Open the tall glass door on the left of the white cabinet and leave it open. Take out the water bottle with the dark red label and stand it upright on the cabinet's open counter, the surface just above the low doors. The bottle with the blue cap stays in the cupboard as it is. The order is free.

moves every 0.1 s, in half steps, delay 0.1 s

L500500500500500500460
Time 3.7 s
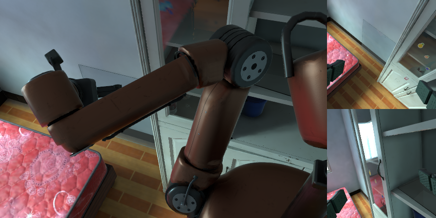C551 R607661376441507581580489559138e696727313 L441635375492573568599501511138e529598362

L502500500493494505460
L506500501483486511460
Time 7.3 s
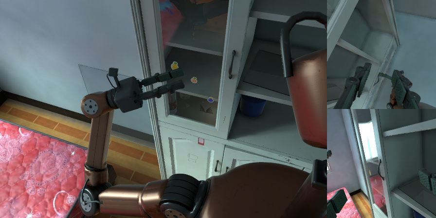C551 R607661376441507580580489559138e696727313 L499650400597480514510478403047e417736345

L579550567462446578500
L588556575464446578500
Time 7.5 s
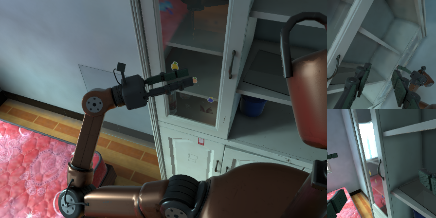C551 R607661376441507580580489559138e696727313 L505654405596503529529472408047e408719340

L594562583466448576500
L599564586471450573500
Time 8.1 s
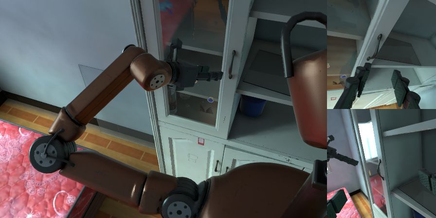C551 R607661376441507581580489559138e696727313 L529670425560560553574484434047e414662360

L576546562493464539500
L559534548497470530500
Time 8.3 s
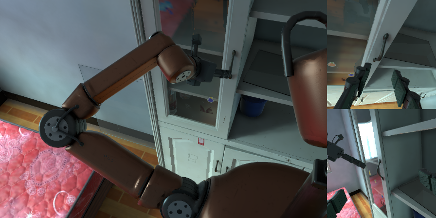C551 R607661376441507581580489559138e696727313 L536674431546568557582492443047e424651369

L538522531499480520500
L519512517501488513500
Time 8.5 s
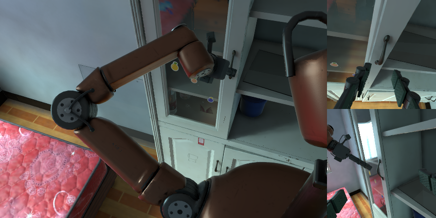C551 R607661376441507581580489559138e696727313 L540676434538571559586498448047e432644374

hold
hold
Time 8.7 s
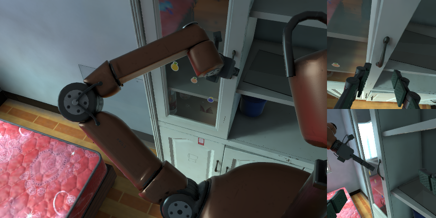C551 R607661376441507581580489559138e696727313 L541677435535572560587500450047e434642375

hold
hold
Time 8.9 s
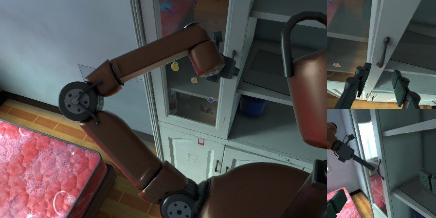C551 R607661376441507581580489559138e696727313 L540677435534572560587500450047e434642375

L508514512500500500488e504504509
L513528523e511504517
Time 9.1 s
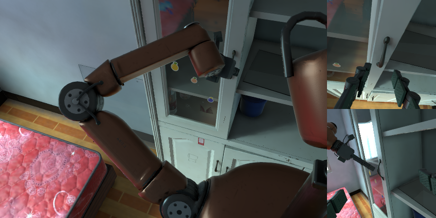C551 R607661376441507581580489559138e696727313 L541677435534572561587500450046e434642375

L521544535e520500521
L523550542e525490518
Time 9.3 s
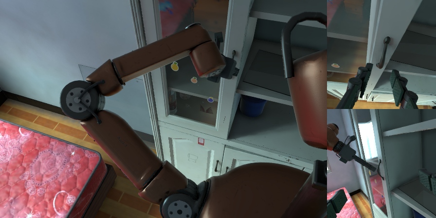C551 R607661376441507581580489559138e696727313 L542680438534572560587500450034e436642377

L522550540
L519540533
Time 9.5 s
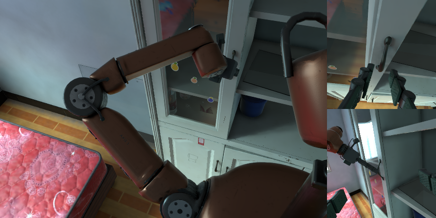C551 R607661376441507581580489559138e696727313 L544685441534572560587500450035e438641379

L512526521
hold
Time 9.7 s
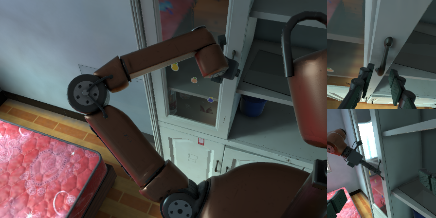C551 R607661376441507581580489559138e696727313 L546687443534572560587500451035e439641380

hold
L500500500500500500466
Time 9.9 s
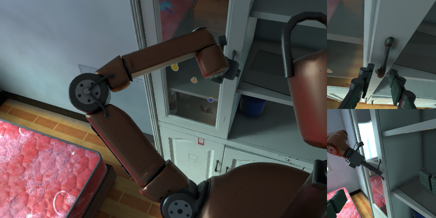C551 R607661376441507581580489559138e696727313 L546688444534572560587500451034e439641380

L500500498
hold
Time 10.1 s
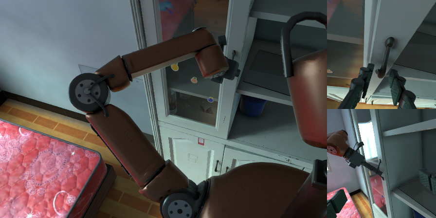C551 R607661376441507581580489559138e696727313 L546688444534572560587500451030e440641380

hold
hold
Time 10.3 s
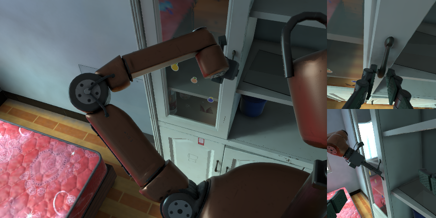C551 R607661376441507581580489559138e696727313 L546688444534572560587500451014e440640380

hold
hold
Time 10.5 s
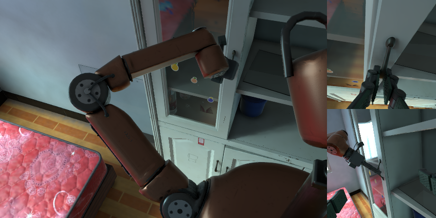C551 R607661376441507581580489559138e696727313 L545688444534572560587500451009e440640380

hold
hold
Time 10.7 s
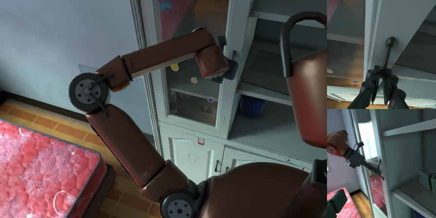C551 R607661376441507581580489559138e696727313 L545688444534572561587501451009e440640380

hold
L501498496500502498500
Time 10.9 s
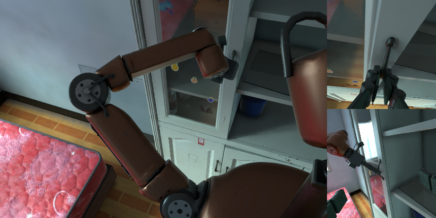C551 R607661376441507581580489559138e696727313 L545688444534572561587501451009e440640380

L497498485500508498500
L488498471500516498500
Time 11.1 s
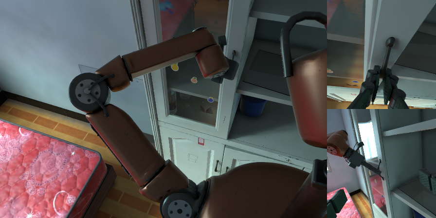C551 R607661376441507581580489559138e696727313 L545688444534572561587501450009e439641380

L476498452498528498500
L463498430498538498500
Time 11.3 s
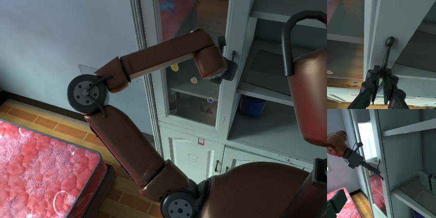C551 R607661377441507580580489559138e696727313 L544688442537572559584501446009e436643378

L449498417498546498500
L440498411498550498500
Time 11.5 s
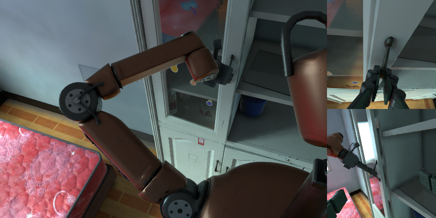C551 R607661376441507580580489559138e696727313 L540688435544572554577501436009e429648374

L430498408498552498500
L419498404498554498500
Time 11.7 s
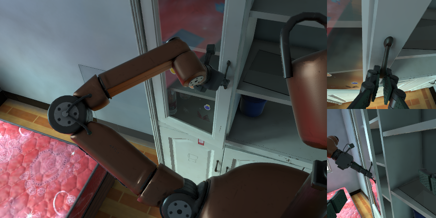C551 R607661376441507580580489559138e696727313 L535688428550572548568502426009e421654367

L406498401497554497500
L391498400497554497500
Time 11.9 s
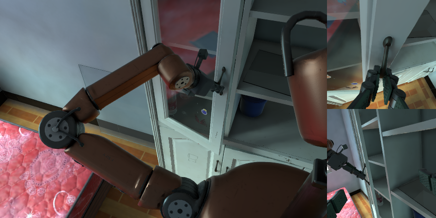C551 R607661376441507580580489559138e696727313 L528688421557572540556502417009e414663360

L382498406497550497500
L374498412497544497500
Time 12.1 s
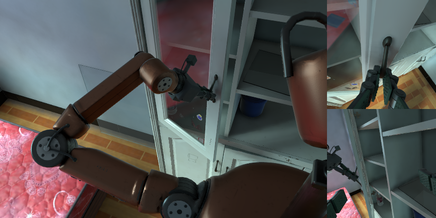C551 R607661376441507580580489559138e696727313 L519688413562572532544502410009e408673352

L370498421496538499500
L363498428496532499500
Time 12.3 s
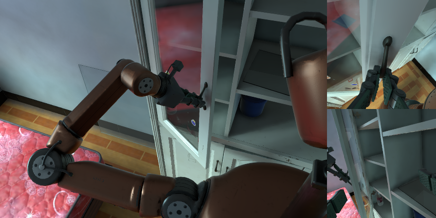C551 R607661376441507580580489559138e696727313 L509688407566571524533502406009e405683344

L358498439496526501500e486588427
L352498448496520501500e493572433
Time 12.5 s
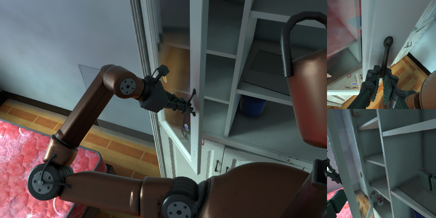C551 R607661376441507580580489559138e696727313 L498688402567571519525501403009e404692339

L349500460e496558436
L347500470e497540430
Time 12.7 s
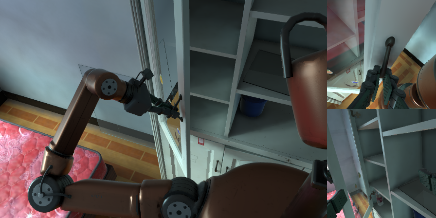C551 R607661376441507580580489559138e696727313 L486688398568572514521500402009e403696333

L347500480500500500500e500530438
L344500491500494500500e500522445
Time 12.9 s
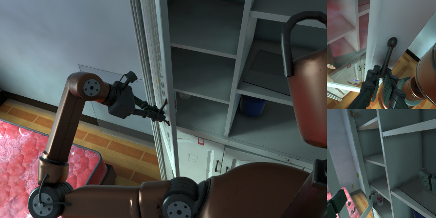C551 R607661376441507580580489559138e696727313 L475688396568572514520500402009e403699328

L344500502500488500500e501516459
L343500514500482500500e501510467
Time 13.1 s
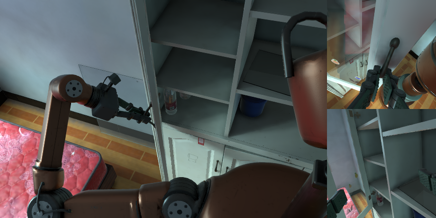C551 R607661376441507580580489559138e696727313 L463688396568572514521499402009e403700325

L349500523502476500500
L356500531504470501500
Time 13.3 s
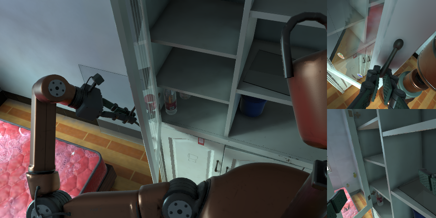C551 R607661376441507580580489559138e696727313 L450688397567572516525498403009e403700323

L373500537506468501500
L391500539506468501500
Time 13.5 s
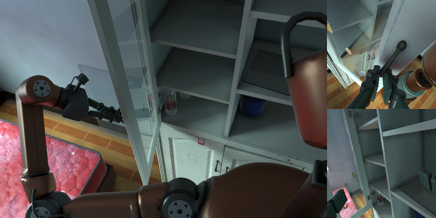C551 R607661376441507580580489559138e696727313 L440688399566572521533498406010e403700322

L414500536506472501500
L435500533506476501500
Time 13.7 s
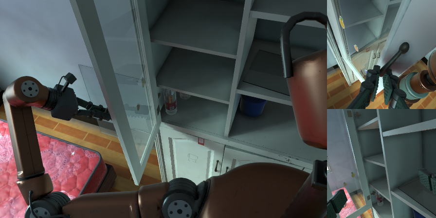C551 R607661376441507580580489559138e696727313 L432688402564573526539498408010e403699322

L460500524
hold
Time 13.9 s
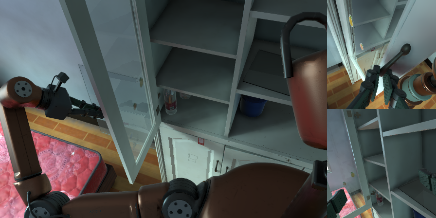C551 R607661376441507580580489559138e696727313 L428688403562573529544498410010e403698322

L494500509504494499500
hold
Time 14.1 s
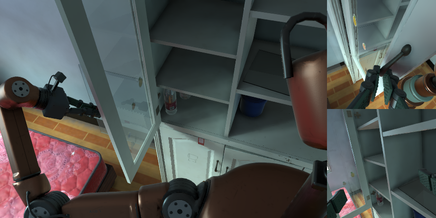C551 R607661376441507581580489559138e696727313 L427688404562573530545498411010e403698322

hold
L502500502500500500500
hold
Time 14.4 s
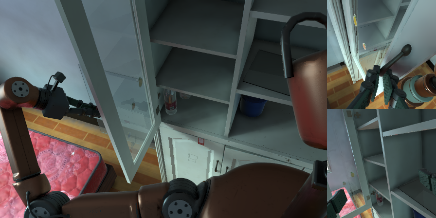C551 R607661376441507581580489559138e696727313 L427688404562572530545498411010e403698322

hold
hold
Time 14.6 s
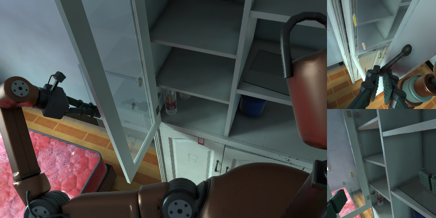C551 R607661376441507581580489559138e696727313 L427688404563572529544497410010e403698323

L502500502502500502514
hold
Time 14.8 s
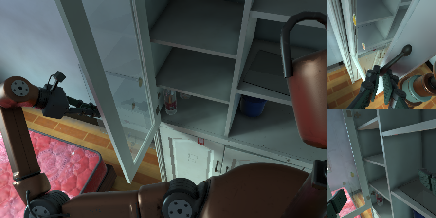C551 R607661376441507581580489559138e696727313 L427688404563572529544497410012e403698323

hold
hold
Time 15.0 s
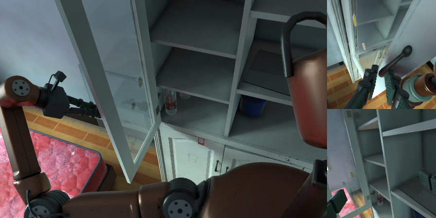C551 R607661376441507581580489559138e696727313 L427688404562573529544498410024e403698323

L498500498502498500500
L485502493507492495500
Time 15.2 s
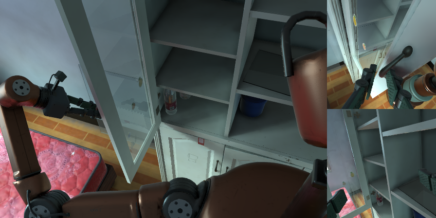C551 R607661376441507581580489559138e696727313 L427688404562573529544498410024e403698323

L466506486510486492500
L451510473507480485500
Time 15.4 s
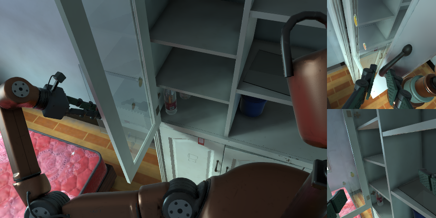C551 R607661376441507580580489559138e696727313 L425688403562571533547499412024e403700321

L444514459502478480500
L469522429487476466500
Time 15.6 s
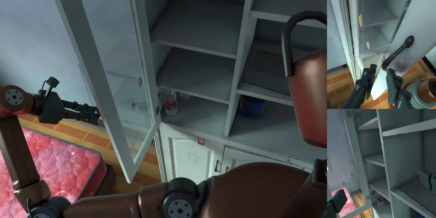C551 R607661376441507580580489559138e696727313 L421689401563568537552498415024e404703317

L504528402470474452500
L543534385451478438500
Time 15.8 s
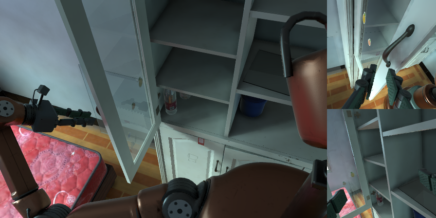C551 R607661376441507580580489559138e696727313 L419691394568562539557488419024e405708312

L568536382438482431500
L583534396433492423500
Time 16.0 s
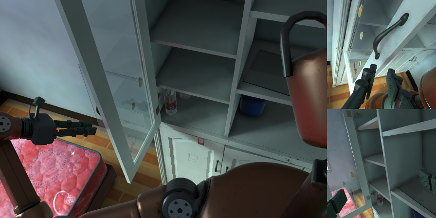C551 R607661376441507580580489559138e696727313 L424694385576554534558466426024e408713304

L591534416432498421500e537554426
L595534443433502417500
